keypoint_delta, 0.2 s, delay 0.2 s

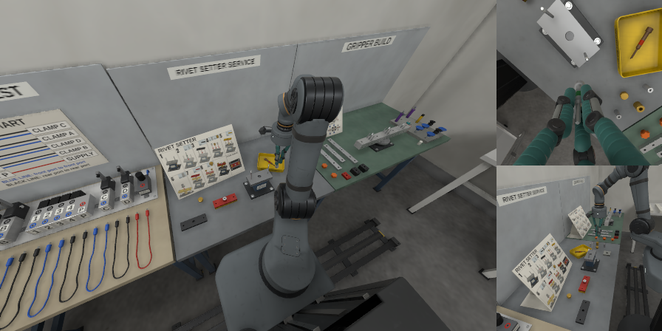R 144 587 540, 0 100 0, -41 0 91, 11. Camera 822, 0 75 66, 100 0 0

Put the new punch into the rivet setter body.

R427484506495499508504499489
